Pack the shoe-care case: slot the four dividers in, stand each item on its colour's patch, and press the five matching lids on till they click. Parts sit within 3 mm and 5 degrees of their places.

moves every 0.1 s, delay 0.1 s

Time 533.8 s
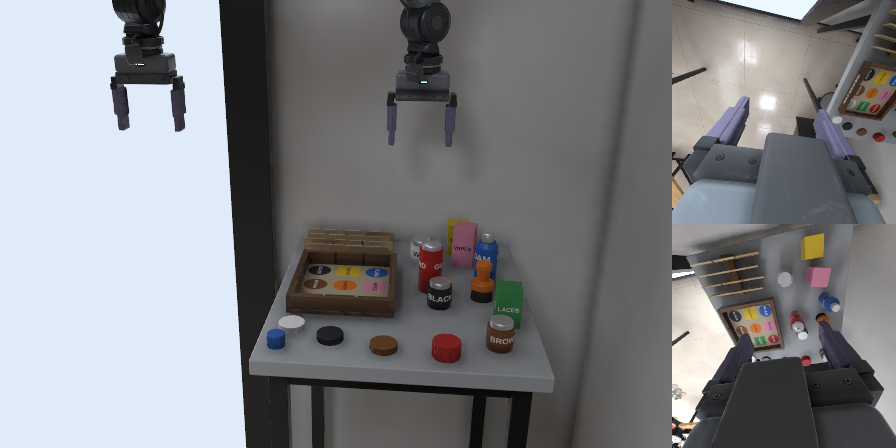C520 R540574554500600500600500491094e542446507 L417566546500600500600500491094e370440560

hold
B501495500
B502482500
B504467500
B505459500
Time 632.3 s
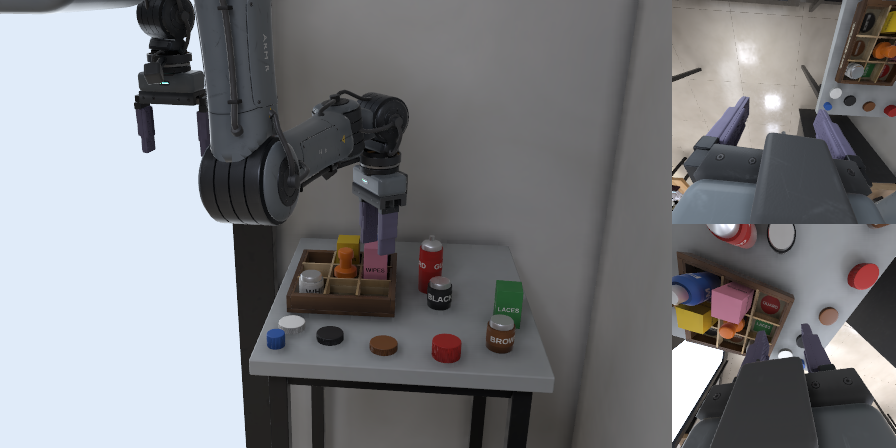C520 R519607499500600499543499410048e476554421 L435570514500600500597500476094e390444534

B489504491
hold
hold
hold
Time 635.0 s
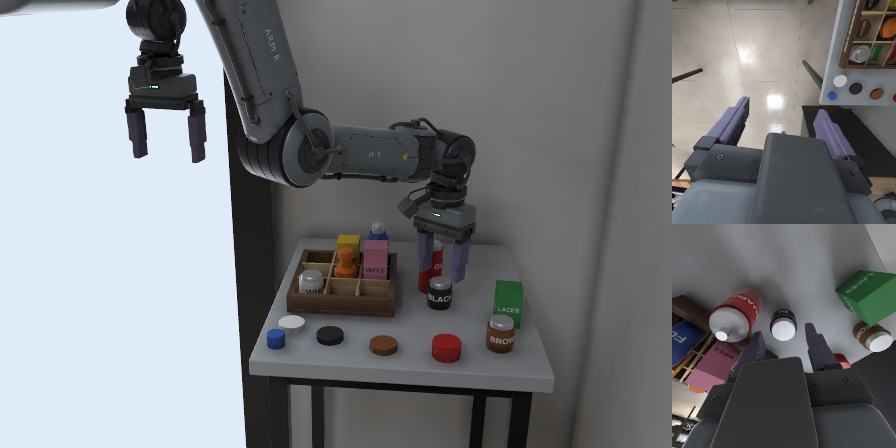C520 R548625516500600500575500434058e488549453 L434570510500600500596500473094e390444532

R500515501501499500500
R500512500
R500509500500500500500
R500506500
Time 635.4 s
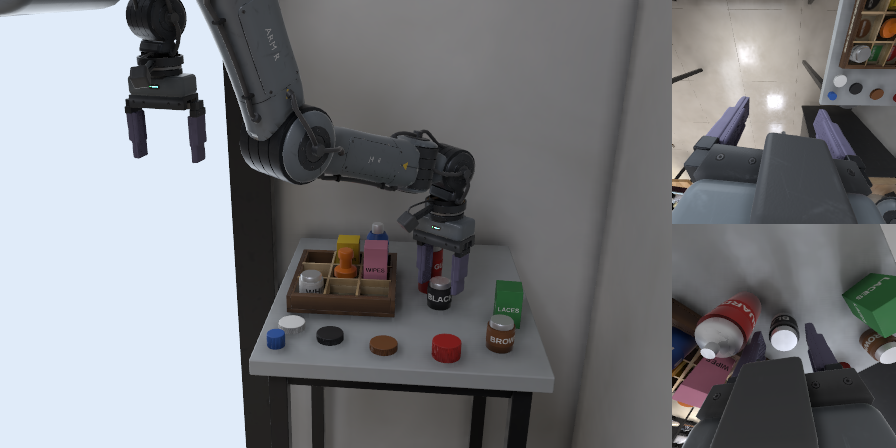C520 R548631516500600500575500434058e488548455 L434570510500600500596500473094e390444532

hold
hold
R500500500500500500480
hold
hold
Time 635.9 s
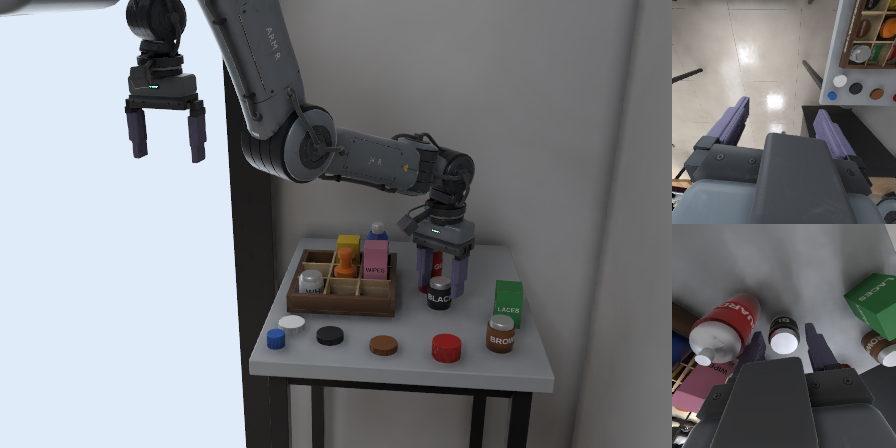C520 R548631516500600500575500434058e488548455 L434570510500600500596500473094e390444532

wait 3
R500500500500500500496
hold
hold
R498491501
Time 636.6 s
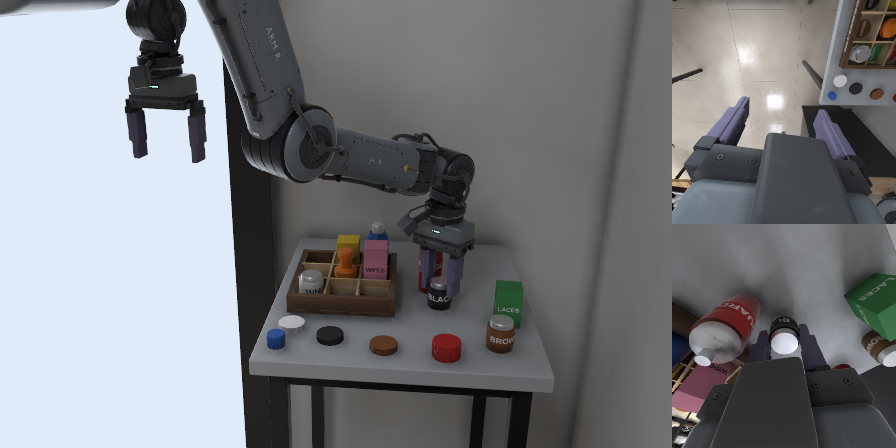C520 R548631516500600500575500434042e488548455 L434570510500600500596500473094e390444532

R494480502500501500500
R485469504500504500500
R476461506500506500500
R470457509500506500500
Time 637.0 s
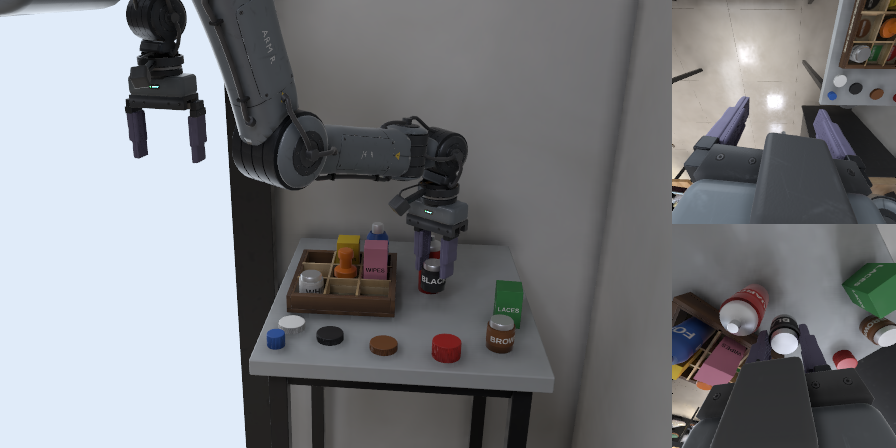C520 R542618518500600500572500430042e484551450 L434570510500600500596500473094e390444532

R468458511499506500500
R466469514499508501500
R463482517500509501500
R456492522500510501500
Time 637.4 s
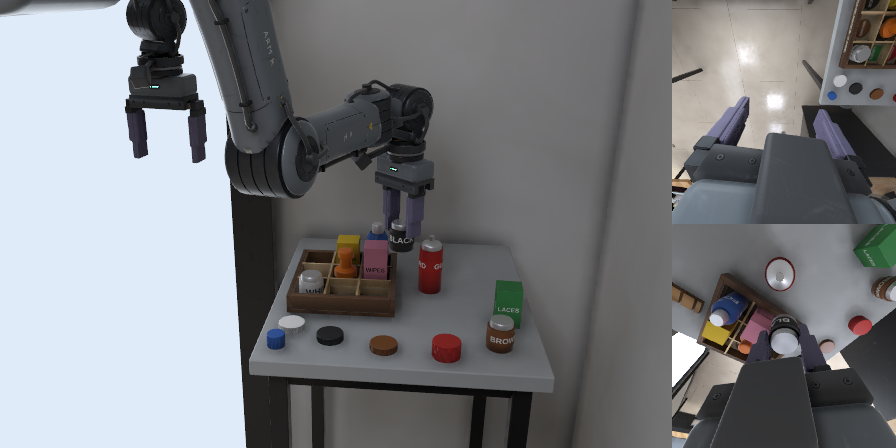C520 R527604524500600500563500423042e484552446 L434570510500600500596500473094e390444532

R451498527500512500500
R450502534500513500500
R453505536500512500500
R459510535500511500500
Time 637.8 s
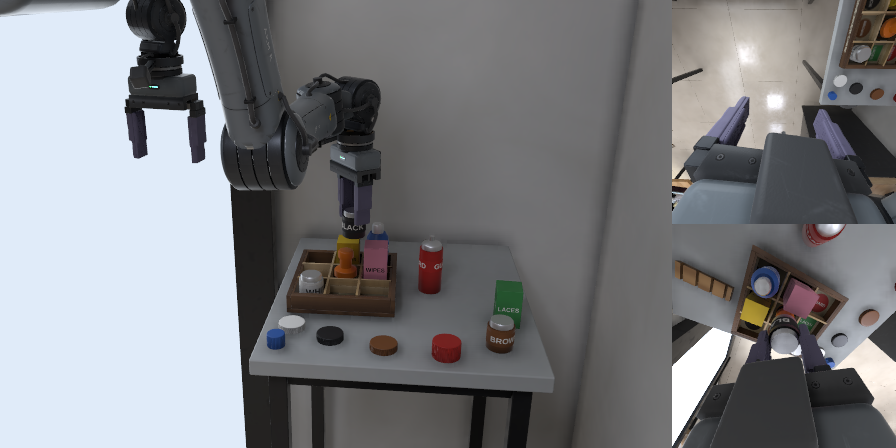C520 R503606539500600499546499411042e480550454 L434570510500600500596500473094e390444532

R467515530500509500500
R479522522501506500500
R488528513501504500500
R494526505
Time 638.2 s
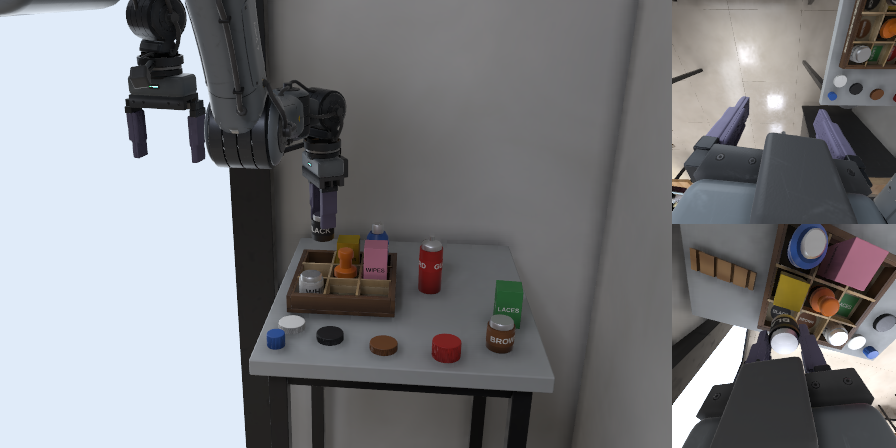C520 R494615547500600500538500407042e472547464 L434570510500600500596500473094e390444532

R497518502
R499509501
hold
hold
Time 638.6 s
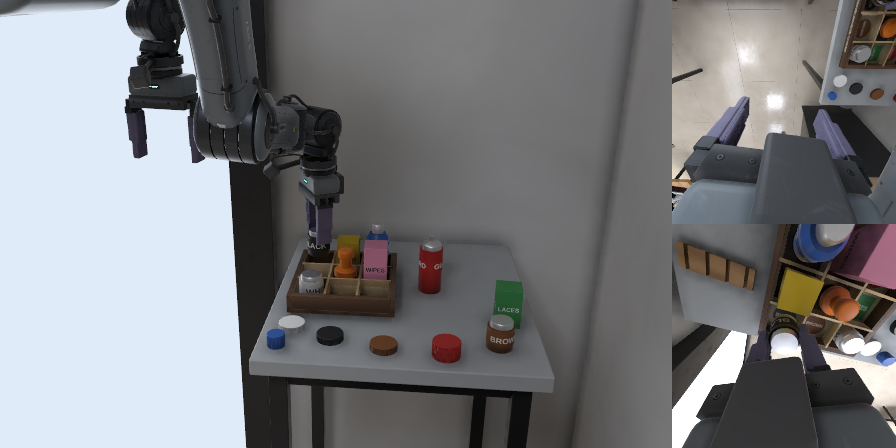C520 R493620548500600500538500407042e470546466 L434570510500600500596500473094e390444532

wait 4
R501500500
hold
hold
hold
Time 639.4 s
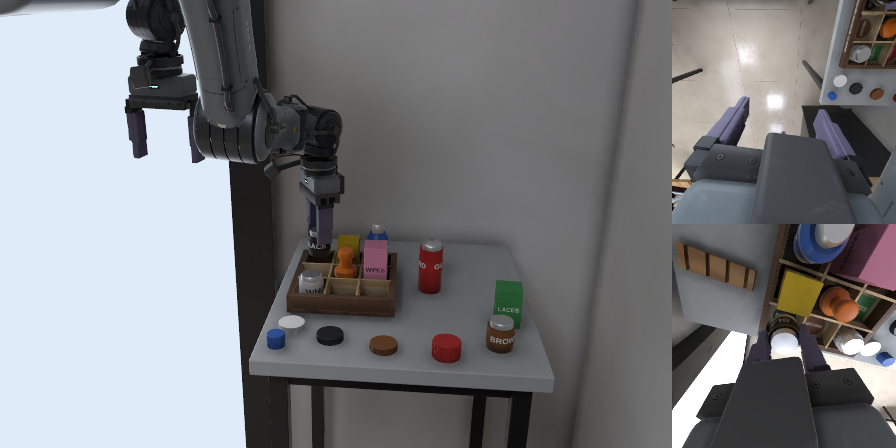C520 R494620548500600500538500407042e470546466 L434570510500600500596500473094e390444532

R501509500
R501518499
R500518499
R500513500
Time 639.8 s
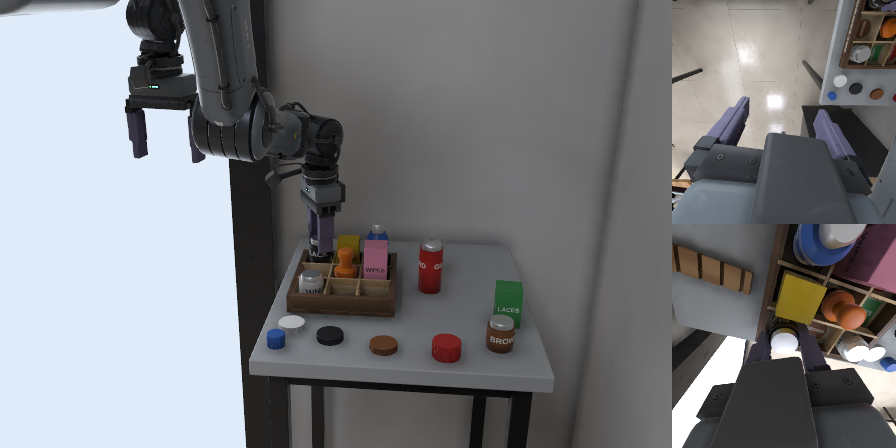C520 R494626547500600500538500407042e469545467 L434570510500600500596500473094e390444532

R500509501
R500506500
hold
hold
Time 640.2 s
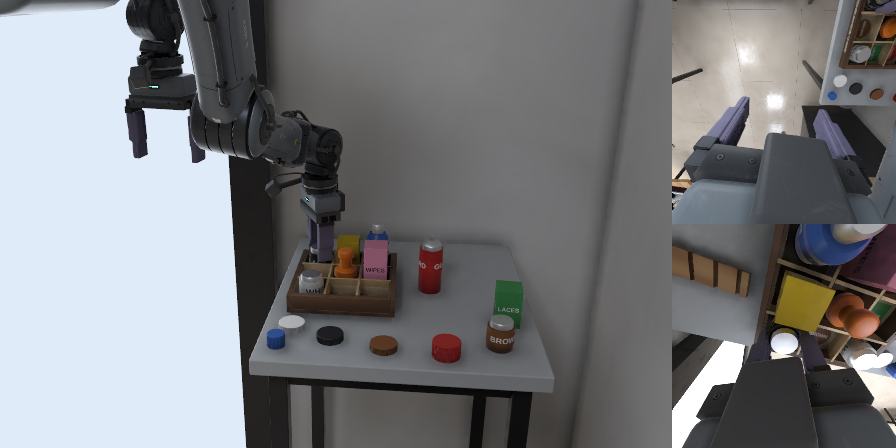C520 R494629548500600500538500407042e469544468 L434570510500600500596500473094e390444532

hold
R500500501500500500510
R500500500500500500507
hold
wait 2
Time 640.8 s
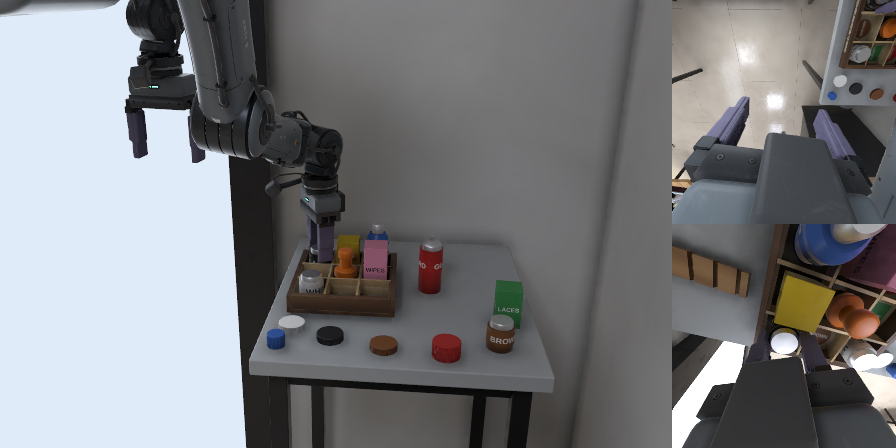C520 R494629548500600500538500407052e469544468 L434570510500600500596500473094e390444532

hold
hold
hold
R500491500
R501482499500500500510
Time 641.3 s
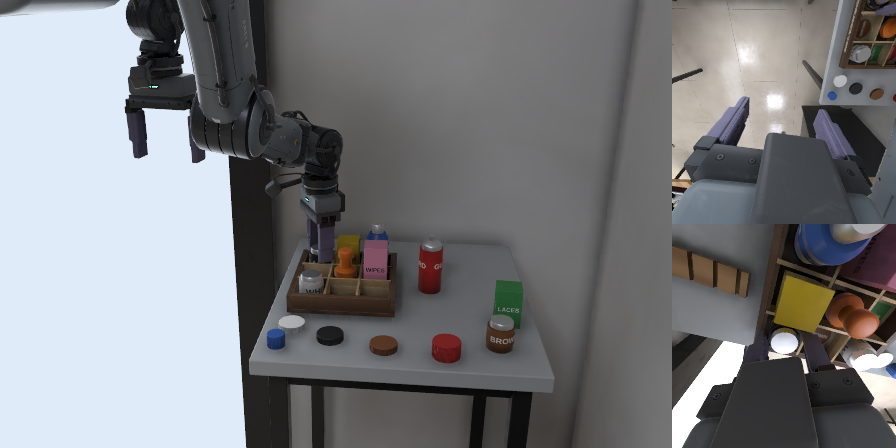C520 R494628548500600500538500407049e469545468 L434570510500600500596500473094e390444532

R505474496
R510470492
R519474483
R529482473499499501500
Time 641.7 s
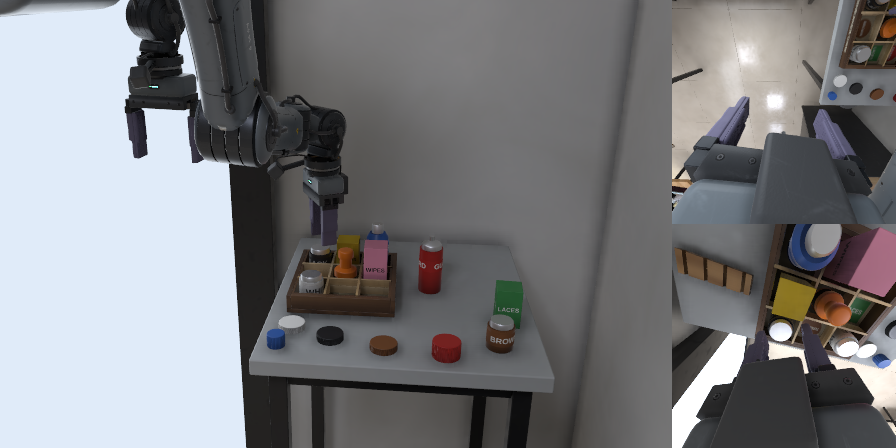C520 R497616545500600500538500407059e473548461 L434570510500600500596500473094e389444532

R537490464499498501500
R542494461500498500500
R542498460500498500500
R542500461500498500500
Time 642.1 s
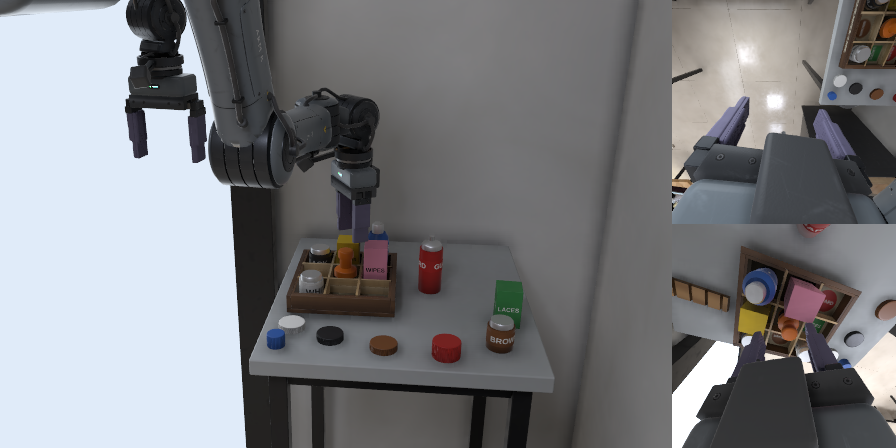C520 R514612529500600500540500408059e478552448 L434570510500600500596500473094e389444532

R543501461500498500500
R543502460499498500500
R543505460499498500500
R543508461500498499500
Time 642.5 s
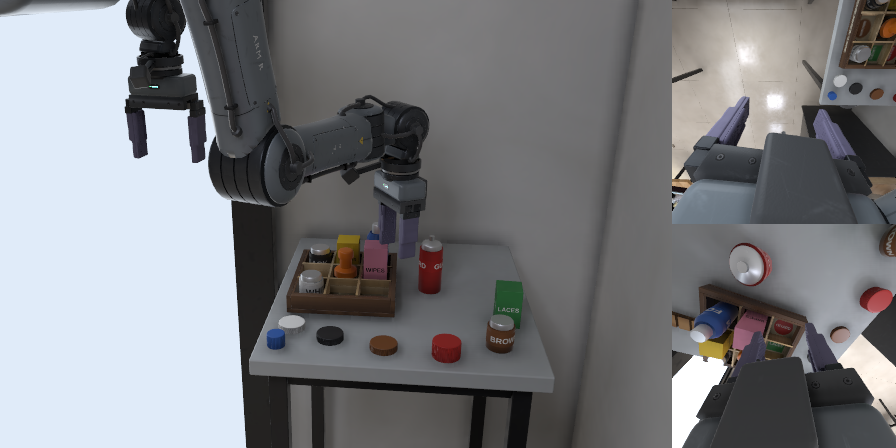C520 R533613512499600500543500410059e480553441 L434570510500600500596500473094e389444532

R542510461500498499500
R542510460
R542509462500499500500
R540510464500498500500
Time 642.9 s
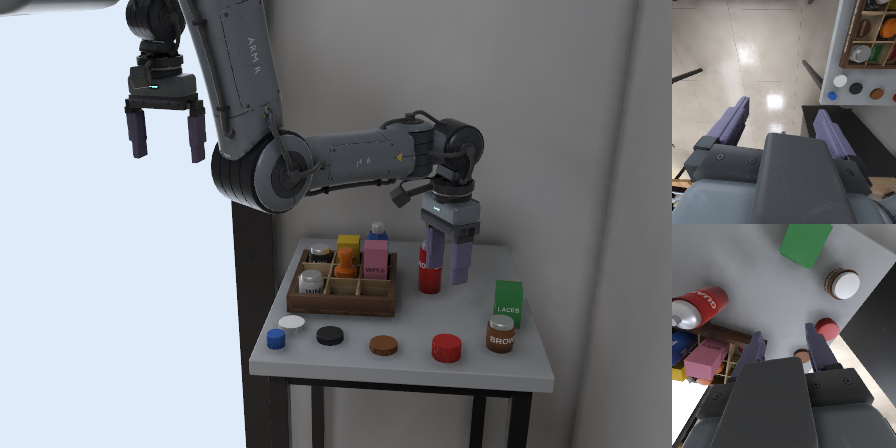C520 R552617495500600500545500411059e483553440 L434570510500600500596500473094e389444532

R534510469
R527509475500499499500
R517510483
R509510491
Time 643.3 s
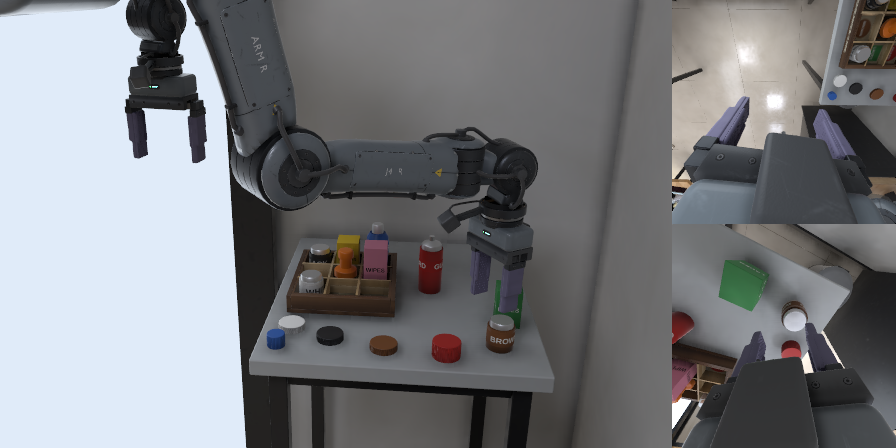C520 R567622481500600500548500412059e488552441 L434570510500600500596500473094e389444532

R503507497
R501502500
hold
hold
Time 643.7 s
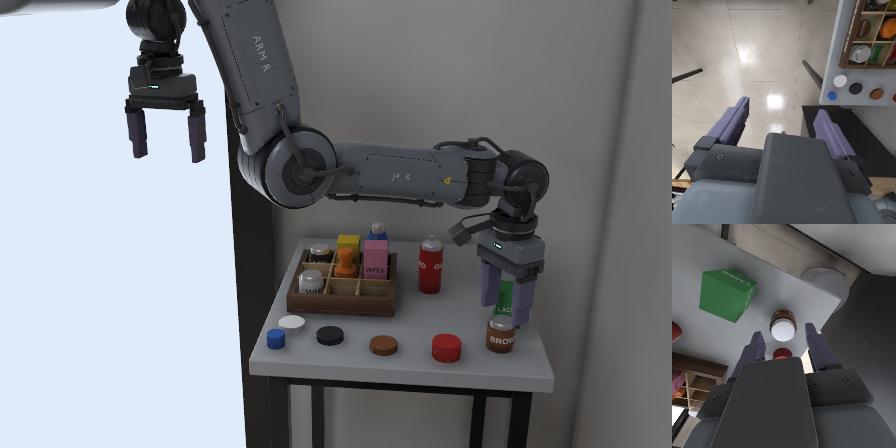C520 R568623481500600500548500412059e489552441 L434570510500600500596500473094e390444532

hold
R500507501500499500500
R499515501
R499516501
R499512500
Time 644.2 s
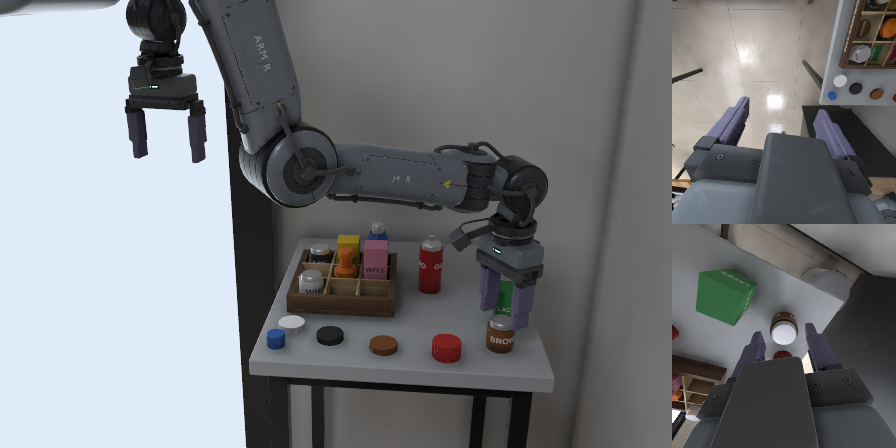C520 R567628481500600500548500412059e489551442 L434570510500600500596500473094e390444532

R500508500499500500500
R500506500
R501503500
hold
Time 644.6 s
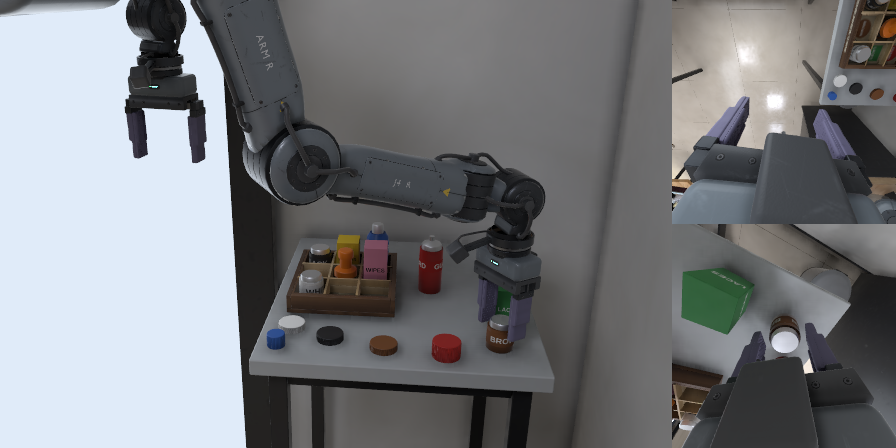C520 R567631481500600499548499413059e490551443 L434570510500600500596500473094e390444532

hold
R500500500500500500480
hold
hold
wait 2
